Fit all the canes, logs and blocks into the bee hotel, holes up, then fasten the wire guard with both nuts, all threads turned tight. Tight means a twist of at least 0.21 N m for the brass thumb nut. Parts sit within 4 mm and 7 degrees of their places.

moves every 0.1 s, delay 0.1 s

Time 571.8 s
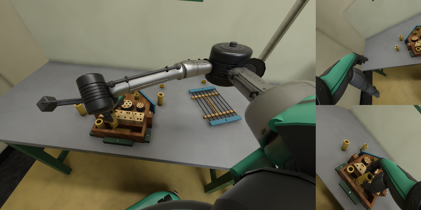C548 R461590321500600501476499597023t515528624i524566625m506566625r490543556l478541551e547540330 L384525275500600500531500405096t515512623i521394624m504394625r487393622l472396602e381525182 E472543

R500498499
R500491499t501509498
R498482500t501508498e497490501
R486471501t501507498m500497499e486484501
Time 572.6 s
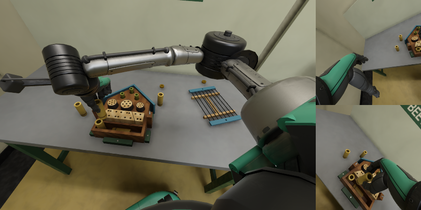C548 R450577322500600501476499597023t515528624i524566626m506566625r490543556l478541551e536534329 L384525275500600500531500405096t515512623i521394624m504394625r487393622l472396602e381525182 E472543

R431501504t501510498e441495478
R433510505t501509498e444500473
R440523504e450508471
R461541503e468517478
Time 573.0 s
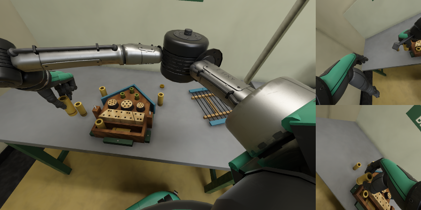C548 R423577324501600501476499597023t515528624i524567626m506567625r490543556l478541551e512533320 L384525275500600500531500405096t515512623i521394624m504394625r487393622l472396602e381525182 E472543

R484556501t501507498e487525488
R498556501
R501547501
R501532501501500501500e501523496
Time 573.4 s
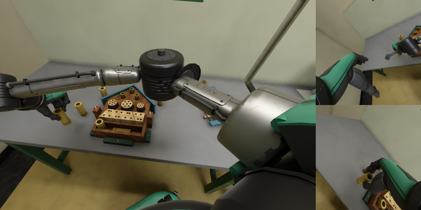C548 R413596324501600502476499597023t515528624i524566626m506566625r490543556l478541551e503541314 L384525275500600500531500405096t515512623i521394624m504394625r487393622l472396602e381525182 E472543

R500518500t501509498i499494498e501518497
R500509500t501510498m500496499
R501504500
Rt501511498
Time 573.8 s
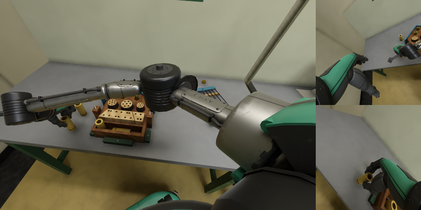C548 R413605324500600502476498597023t515528624i523566625m506566625r490543556l478541551e503548312 L384525275500600500531500405096t515512623i521394624m504394625r487393622l472396602e381525182 E472543

hold
R500500500t501509498
Rt501508498m500497499
Rt501507498i500495499
Rt501506498i500496499m500498499
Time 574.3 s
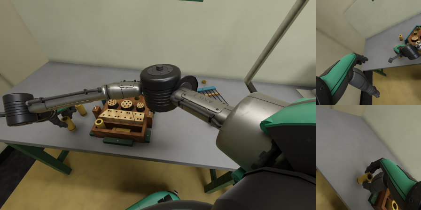C548 R413606324500600502476498597023t515528624i523566625m506566625r490543556l478541551e503548312 L384525275500600500531500405096t515512623i521394624m504394625r487393622l472396602e381525182 E472543

R500500500r500500501l501500501
R500502500500500499500
R499505499500500498500t501510498i499494499m500497499
R499506499t501512497i499493498m500495498r500500499
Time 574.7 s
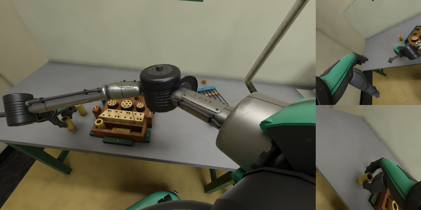C548 R413606324501600502476498597024t516528624i524566625m506566625r490543557l479541552e503548312 L384525275500600500531500405096t515512623i521394624m504394625r487393622l472396602e381525182 E472543

R500505500500501499500t501513497m500495499l500500499
R500503500t501511497
R500502500m500496499
Rt501510498i499494499
